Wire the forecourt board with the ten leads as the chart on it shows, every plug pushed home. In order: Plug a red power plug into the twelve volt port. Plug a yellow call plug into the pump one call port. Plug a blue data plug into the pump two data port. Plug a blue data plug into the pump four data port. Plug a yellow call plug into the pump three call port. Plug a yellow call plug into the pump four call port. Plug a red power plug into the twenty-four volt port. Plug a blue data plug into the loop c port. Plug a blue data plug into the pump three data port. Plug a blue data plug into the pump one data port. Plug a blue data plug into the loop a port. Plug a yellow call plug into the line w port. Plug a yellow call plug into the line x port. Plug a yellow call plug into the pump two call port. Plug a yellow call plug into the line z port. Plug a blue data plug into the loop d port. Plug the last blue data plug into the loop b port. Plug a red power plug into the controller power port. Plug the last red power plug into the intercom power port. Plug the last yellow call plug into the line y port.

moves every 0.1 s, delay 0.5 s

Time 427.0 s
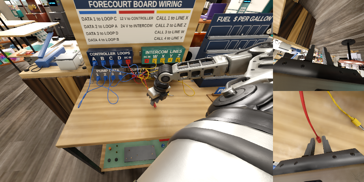C544 R526614343492599512584500554025e595535317 L370562256459576550423500436027e390535158 E460543

hold
hold
hold
hold
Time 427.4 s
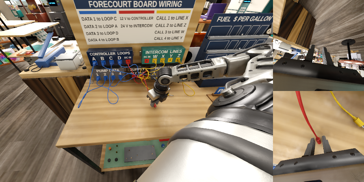C544 R526616343492599512584500554025e595536317 L370562256459576550423500436027e390535158 E460543

hold
R499495499498502499500
R498489498496504498500
R497480497493507496500
R496473496491511495500
R495472496490513495500
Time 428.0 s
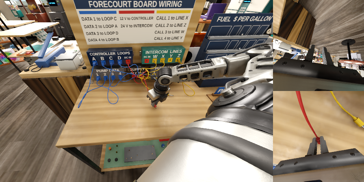C544 R526616343492599512584500554012e595536317 L370562256459576550423500436027e390535158 E460543

R495475497490515496500
R494480499492517497500
R494484501493517498500
R494487502494517499500e492503506
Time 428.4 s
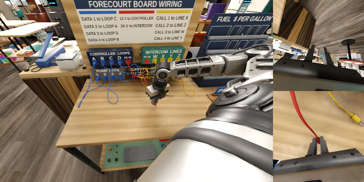C544 R525610341497600504589501546012e594537318 L370562256459576550423500436027e390535158 E460543

R494488502494518499500
R495489502495518499500
R495489502495518500500
R494488502495518501500
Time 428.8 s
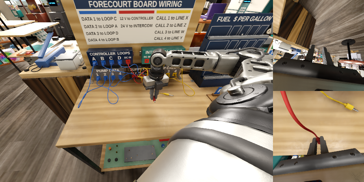C544 R522600340502600491597500524012e590542321 L370562256459576550423500436027e390535158 E460543

R494488503494518501500
R494489503494518501500
R494489502495518501500
R495488502495518502500
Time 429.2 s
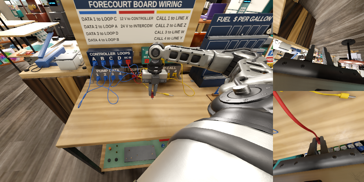C544 R520594341499598482600500497012e587543323 L370562256459576550423500436027e390535158 E460543

R495488502495518502500
R494488503495518503500
R494488503496518503500
R495489504496518503500
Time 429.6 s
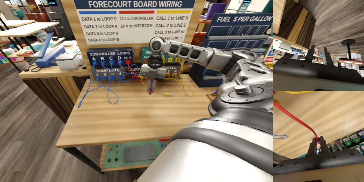C544 R518590342493597476596500473012e586544324 L370562256459576550423500436027e390535158 E460543

R496490505496518503500
R497492507497518503500
R498492508498518503500
R498493509498518503500
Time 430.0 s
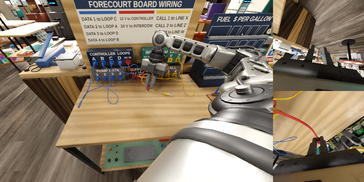C544 R515584344481594472584500445012e587542324 L370562256459576550423500436027e390535158 E460543

R499493510498518502500
R499494512499519502500
R499494512499519503500
R499494510499518503500
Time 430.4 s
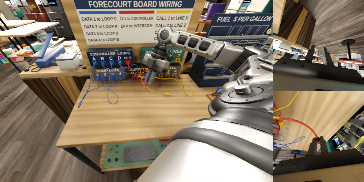C544 R513580346469592474565500424012e590539322 L370562256459576550423500436027e390535158 E460543

R499494510499518502500
R499493511499519503500
R499493511500519503500
R500493511500518503500
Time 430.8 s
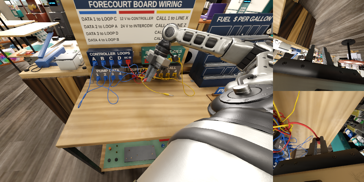C544 R513577351460590482541500409012e593535319 L370562256459576550423500436027e390535158 E460543

R500494511500518503500
R499494511500518503500
R499494511500519502500
R500494512501519502500
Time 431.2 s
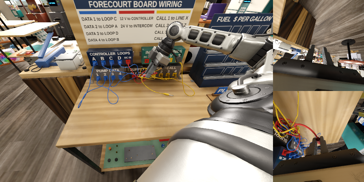C544 R512574355452588493514500401012e596531316 L370562256459576550423500436027e390535158 E460543

R500495512501519502500
R501496512501518502500
R502498513500518501500e501503500
R503499513500519501500
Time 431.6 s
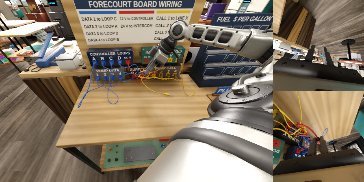C544 R512571360449586507486500401012e598527313 L370562256459576550423500436027e390535158 E460543

R503500514500519500500
R503500513500519500500
R503500514500519500500
R504501514500519500500
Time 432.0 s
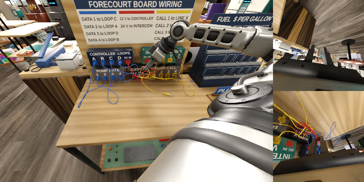C544 R512569365451584522459500409012e599525312 L370562256459576550423500436027e390535158 E460543

R504500514500519500500
R504500513500519500500
R503500513500519500500
R503501514500519500500
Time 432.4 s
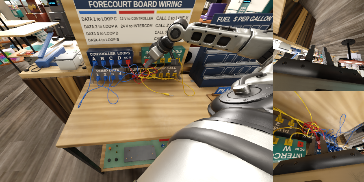C544 R514569371459584535435500424012e598527313 L370562256459576550423500436027e390535158 E460543

R504501515500519500500
R504502516501519500500
R503504517501518500500
R501506517500517499500
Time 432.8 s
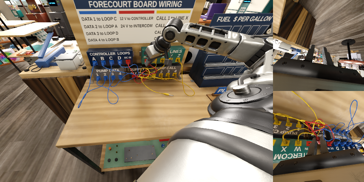C544 R515569377470584546416500446012e595532317 L370562256459576550423500436027e390535158 E460543

R501506517500515499500
R501505513500510500500
R501503508500506500500
R500501503500503500500
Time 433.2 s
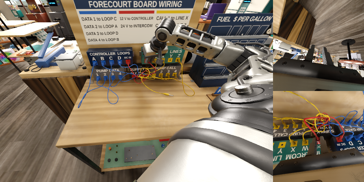C544 R517570384484584553404500472012e589540322 L370562256459576550423500436027e390535158 E460543

hold
R500500500
hold
hold
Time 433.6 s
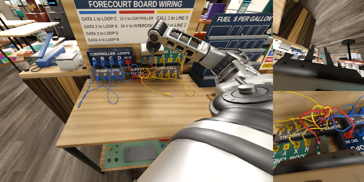C544 R518572390495584554400500490012e581546327 L370562256459576550423500436027e390535158 E460543

R500501500
R500502500
R500506501
R500509502
R500510504
R500509506501501500500
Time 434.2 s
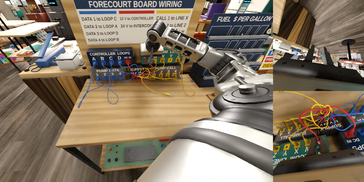C544 R517572391496584554400500492012e580547328 L370562256459576550423500436027e390535158 E460543

R500506508
R499503509
R499501509
R499500510
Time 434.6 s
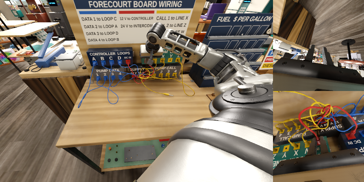C544 R518575391496584554400500492012e581547327 L370562256459576550423500436027e390535158 E460543

R499500511501500500500
R499501513502500501500
R499501515503500501500
R499501515
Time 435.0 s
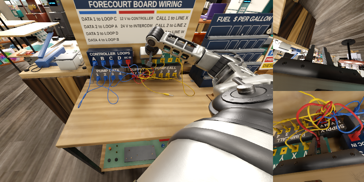C544 R517578394496584555400500493012e579549328 L370562256459576550423500436027e390535158 E460543

hold
R499501513
hold
R499502512
